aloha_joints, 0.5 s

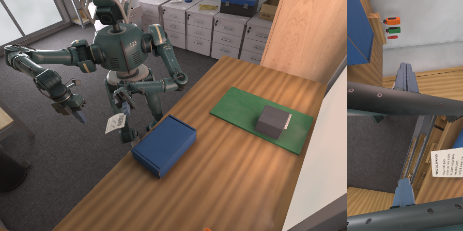R joints 133 44 -125 86 125 -82 57, 504 -252 996, 8 16 -98, 41 89 18, 0. L joints 68 6 -80 103 -27 -87 -29, 546 -71 1006, 99 -8 13, -15 -29 95, 0. Torso joints 260. Base. Camera 1149 -45 1587, -65 19 -74, 34 94 -6
[1.187, 0.099, -1.394, 1.799, -0.475, -1.526, -0.510, 0.00, 2.325, 0.774, -2.174, 1.508, 2.181, -1.429, 1.002, 0.00, 0.260, 0.000, 0.000, 0.000]

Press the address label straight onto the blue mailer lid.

[1.187, 0.098, -1.394, 1.799, -0.476, -1.527, -0.510, 0.00, 2.326, 0.775, -2.174, 1.509, 2.181, -1.428, 1.003, 0.00, 0.260, 0.017, -0.084, 0.213]
